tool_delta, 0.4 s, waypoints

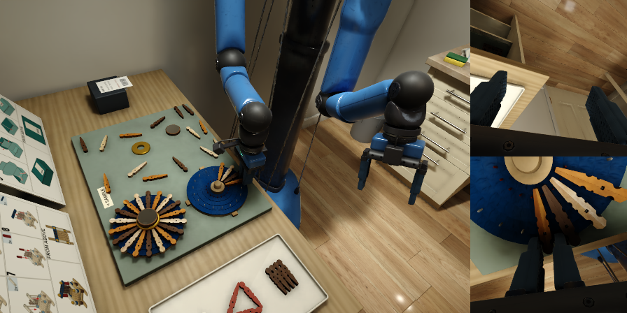R 82 648 547, 0 100 0, -39 0 92, 16. L 381 492 399, 5 91 -40, 78 -29 -55, 94. Base. Camera 693, 6 72 70, 100 -8 0

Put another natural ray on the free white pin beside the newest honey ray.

R514538472500500516505 L500500500 B500500500
